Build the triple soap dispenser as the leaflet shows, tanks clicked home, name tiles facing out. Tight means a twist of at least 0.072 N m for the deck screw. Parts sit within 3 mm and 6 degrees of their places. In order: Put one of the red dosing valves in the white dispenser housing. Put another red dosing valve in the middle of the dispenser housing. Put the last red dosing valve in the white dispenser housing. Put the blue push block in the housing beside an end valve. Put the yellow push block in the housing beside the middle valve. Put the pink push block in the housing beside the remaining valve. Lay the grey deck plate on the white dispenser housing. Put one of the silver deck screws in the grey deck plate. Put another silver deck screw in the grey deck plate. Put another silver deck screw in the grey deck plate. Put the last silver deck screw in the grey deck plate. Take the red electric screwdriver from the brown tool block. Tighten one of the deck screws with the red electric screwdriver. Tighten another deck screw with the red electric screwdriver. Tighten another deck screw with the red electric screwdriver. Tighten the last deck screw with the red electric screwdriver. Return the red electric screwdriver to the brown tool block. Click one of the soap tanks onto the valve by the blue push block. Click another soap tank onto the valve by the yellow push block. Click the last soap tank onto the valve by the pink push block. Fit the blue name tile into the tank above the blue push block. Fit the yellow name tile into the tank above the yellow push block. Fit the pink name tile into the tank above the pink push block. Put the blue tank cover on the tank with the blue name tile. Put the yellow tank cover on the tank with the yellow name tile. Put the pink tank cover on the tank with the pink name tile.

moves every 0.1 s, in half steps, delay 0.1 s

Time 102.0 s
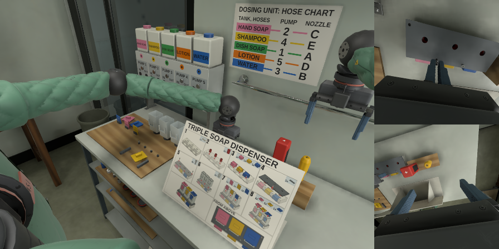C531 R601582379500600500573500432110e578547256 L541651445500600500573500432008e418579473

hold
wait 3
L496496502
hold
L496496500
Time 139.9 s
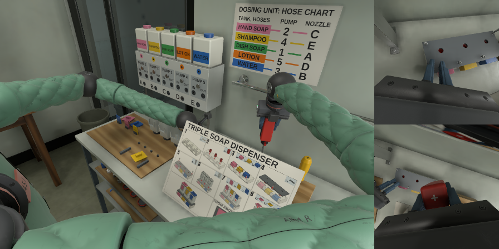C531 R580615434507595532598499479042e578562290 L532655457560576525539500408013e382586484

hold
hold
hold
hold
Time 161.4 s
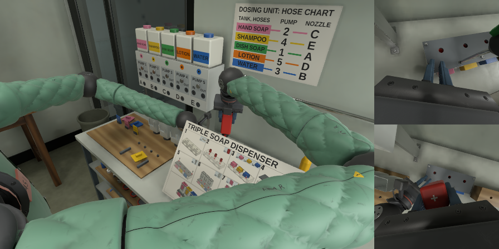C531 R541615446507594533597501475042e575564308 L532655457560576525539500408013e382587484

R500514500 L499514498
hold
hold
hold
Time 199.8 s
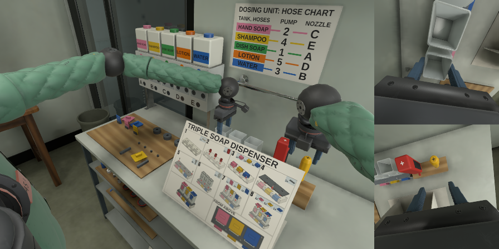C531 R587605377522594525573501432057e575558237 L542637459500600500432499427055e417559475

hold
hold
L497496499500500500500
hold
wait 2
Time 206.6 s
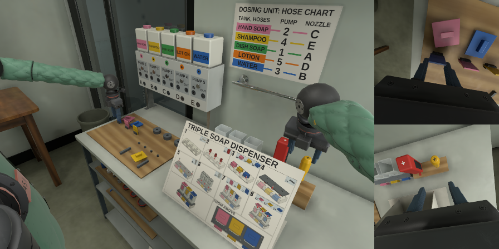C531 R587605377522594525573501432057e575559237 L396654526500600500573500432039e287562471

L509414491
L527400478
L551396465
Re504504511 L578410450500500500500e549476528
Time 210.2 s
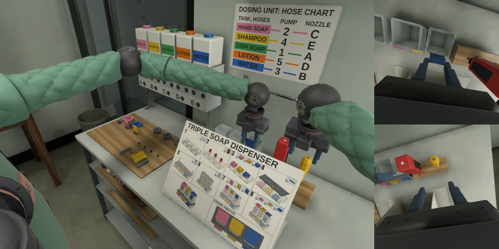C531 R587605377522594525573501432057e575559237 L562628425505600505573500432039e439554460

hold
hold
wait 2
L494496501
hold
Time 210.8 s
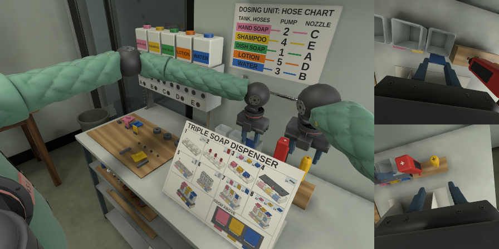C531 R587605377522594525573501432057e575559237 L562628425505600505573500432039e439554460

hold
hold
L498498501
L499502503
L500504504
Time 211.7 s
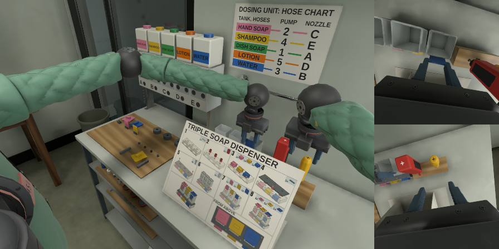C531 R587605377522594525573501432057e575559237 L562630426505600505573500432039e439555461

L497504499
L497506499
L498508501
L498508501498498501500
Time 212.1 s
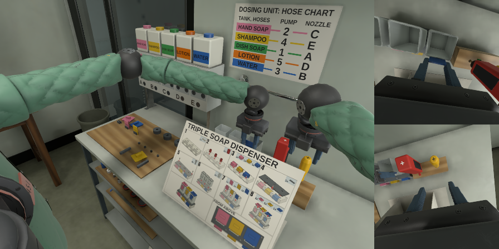C531 R587605377522594525573501432057e575559237 L562632426505600505573500432039e439556460

L498508501
L497508499498500501500
L496506500
L498506501498500501500
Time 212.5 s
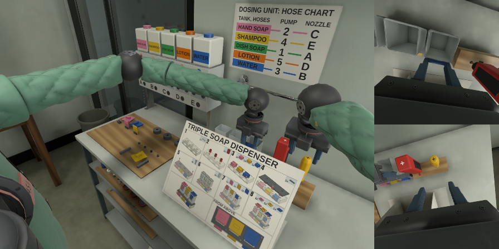C531 R587605377522594525573501432057e575559237 L562634426504600504574500432039e440558460

L498506501496500502500
L498506501496500502500
L498506501
L497506499498500501500
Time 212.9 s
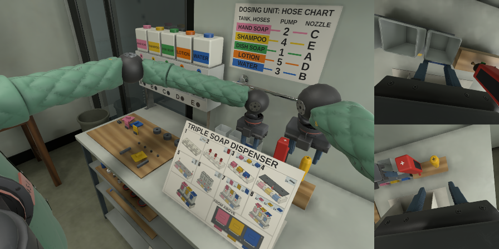C531 R587605377522594525573501432057e575559237 L563637426502600502574499432039e440560460

hold
hold
L496496502500500500511
hold
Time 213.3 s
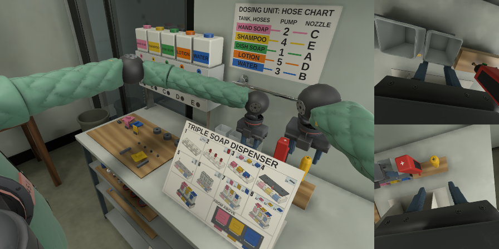C531 R587605377522594525573501432057e575559237 L563638426502600501574499432039e440561460

hold
L497498499
hold
L493486495
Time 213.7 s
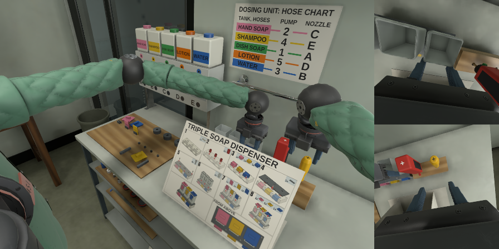C531 R587605377522594525573501432057e575559237 L563638426502600501574499432050e440561460

Re503506510 L487468489e508488493
L487460489
L487458493
L475456505
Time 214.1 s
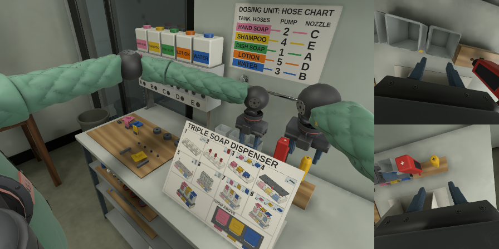C531 R587605377522594525573501432057e575559237 L561632425502600501574499432050e439558461

L453448522
L424452540e442478539
L397462554500500500503e421482551
L383476562e403492556
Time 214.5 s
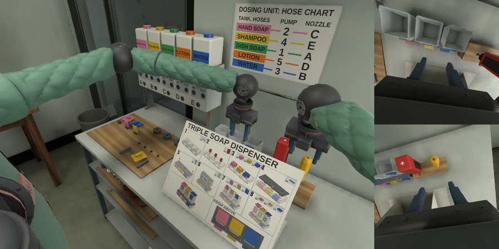C531 R587605377522594525573501432057e575559237 L549623431502600501574499432050e430552467

L380484564e396496552
L381496561499500503500e402508545
L380498564e395508542
L382498563e396504535
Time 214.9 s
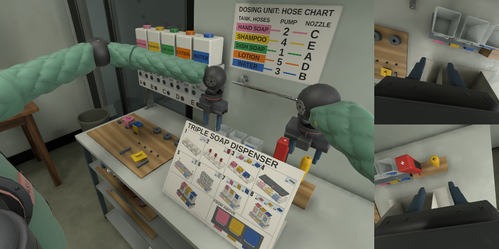C531 R587604377522594525573501432057e575559237 L523620445502600501574500432053e404549480

L380500564e393510529
L380498564498502501500e390510524
L378498565498500501503e387512519
L380498564e386508513
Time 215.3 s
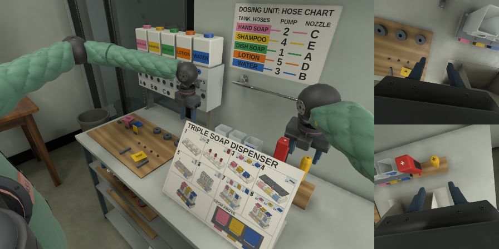C531 R587605377522594525573501432057e575559237 L497620459501600501573499432053e377549487

L382498563e391506505
L383496562499500503500
L382498563
L379500562e387512489
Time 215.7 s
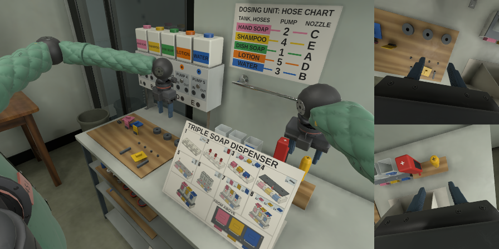C531 R587605377522594525573501432057e575559236 L471620473501600500574500432056e349550489

L379502562e393510484
L382510563e393514479
L383524562e400520475
L397546554e421526477
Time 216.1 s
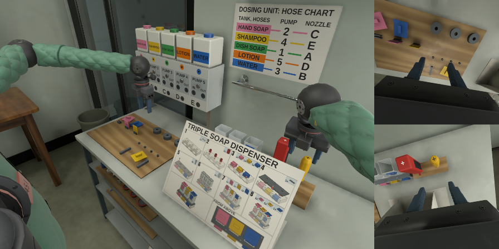C531 R587605377522594525573501432057e575559236 L445622487501600500574500432056e321553485

L410572547501500502503e441530480
Re503500514 L434586534e461530487
L462582519500500500500e489530497
L483566507e507518501
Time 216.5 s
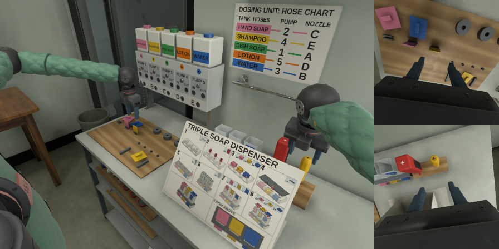C531 R587604377522594525573501432057e575560237 L428638496500600500573500432059e305559479

L494544501
L500518500
L499506498
hold
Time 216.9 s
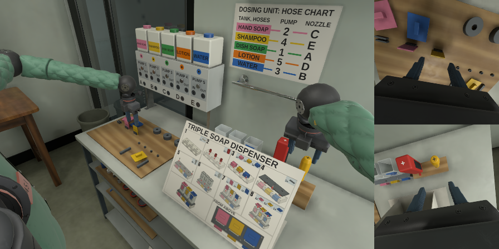C531 R587605377522594525573501432057e575559237 L426647497500600500573500432059e304561479

hold
L499496498
hold
hold
L503496496
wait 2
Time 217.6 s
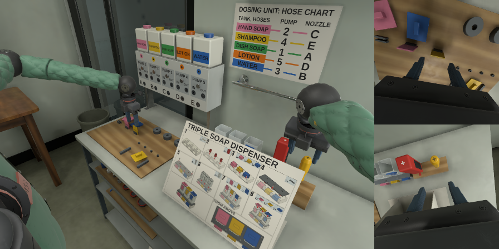C531 R587605377522594525573501432057e575559237 L427647497500600500573500432059e304562479

L499500498
L499518498
L499536498
L499538498
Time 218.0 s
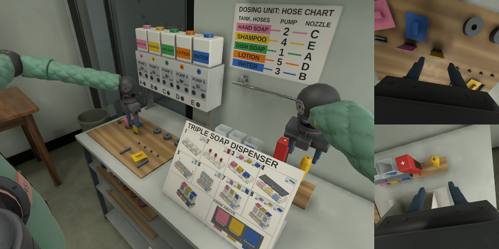C531 R587605377522594525573501432057e575559237 L427649496500600500573500432059e305562480

L499530498
L499514498
L499502498500500500460
L499498498500500500460
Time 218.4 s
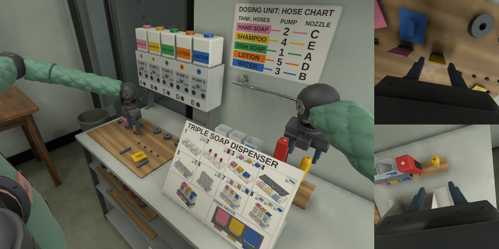C531 R587605377522594525573501432057e575559237 L427656497500600500573500432059e306564480

L499498498500500500460
L499498498500500500461
L499494498
L499478498
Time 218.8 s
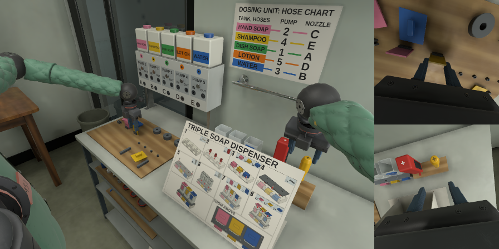C531 R587605377522594525573501432057e575559237 L427656496500600500573500432039e306565480

L499458498
L503434496e506480503
L511414491e508474502
L532400483e524472510
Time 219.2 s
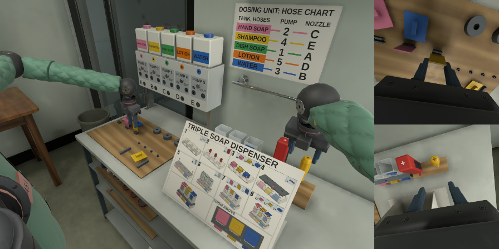C531 R587605377522594525573501432057e575559237 L427648496500600500573500432039e305562480

L554394470502500499500e551468518
L582412455
L598440446
L609462440
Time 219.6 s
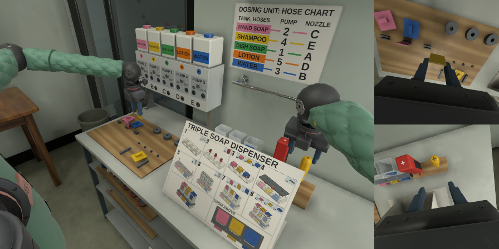C531 R587605377522594525573501432057e575560237 L439628490501600501573500432039e313555482

L611482436501500497500e622486526
L616490434503500496500e629490523
L614494437e628498516
L612498438501500497500e633500509
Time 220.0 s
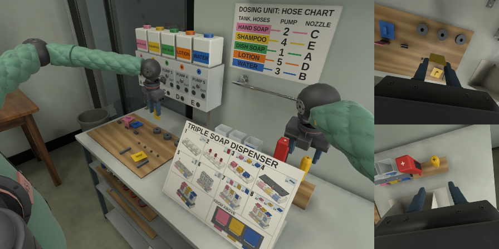C531 R587605377522594525573501432057e575559237 L464622477501600502574500432039e338552488

L612498438e633496502
L612498438503500496500
L614496437
L612496438e632504482
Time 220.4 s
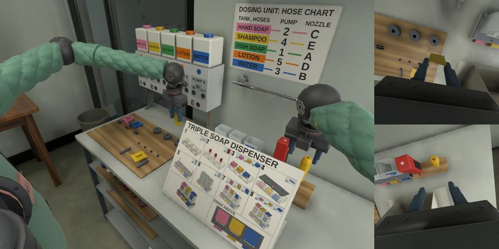C531 R587605377522594525573501432057e575559237 L490623463502600503574500432039e366551489

L614496437501500497500e639504474
L614498437503500496500e631508469
L612500438e627508462
L609504440
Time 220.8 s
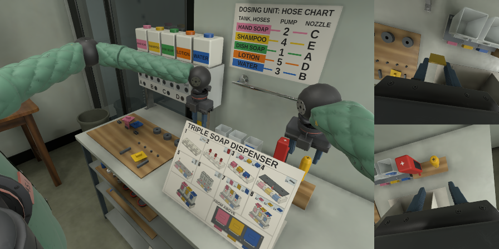C531 R587605377522594525573501432057e575559237 L516622449503600504574500432039e394550484

L603504443503500496500
L588510452
L564514467e579516461
L541514487
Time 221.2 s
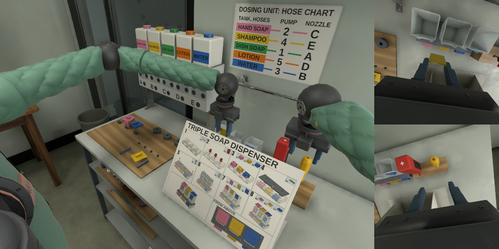C531 R587605377522594525573501432057e575559237 L539625437504600505574500433039e417553474

L523512504
L516510516
L515504519
L509500511
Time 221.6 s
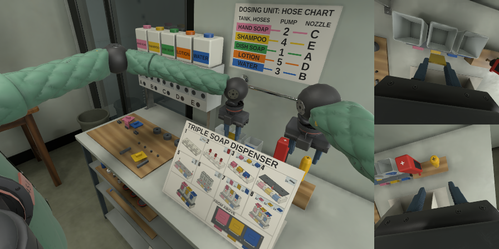C531 R587605377522594525573501432057e575559237 L547628436505600505574500433039e424554471

hold
hold
hold
L496496502
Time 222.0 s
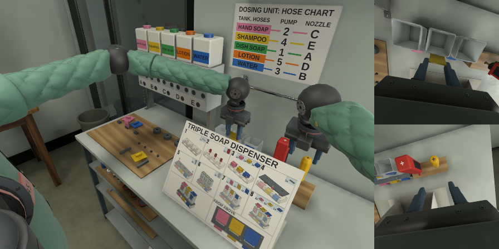C531 R587605377522594525573501432057e575559237 L548628438505600505574500432039e424555471

hold
L496498502
L495498503
hold
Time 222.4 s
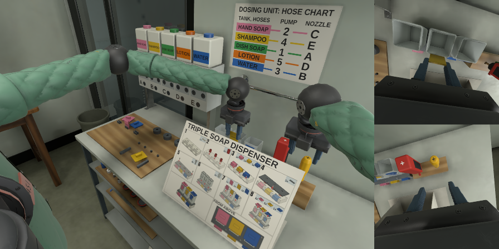C531 R587605377522594525573501432057e575559237 L548628438505600505574500432039e424555471

hold
hold
L498498501
L499502503
L499506503
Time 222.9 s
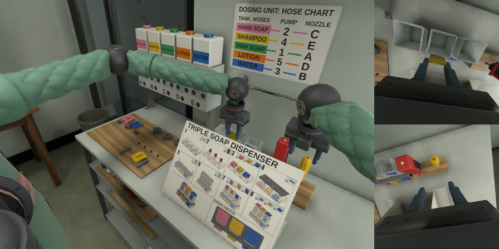C531 R587605377522594525573501432057e575559237 L548629439505600505574500432039e424555471

L501506502501502502500
L500504500
L497504499
L496504500
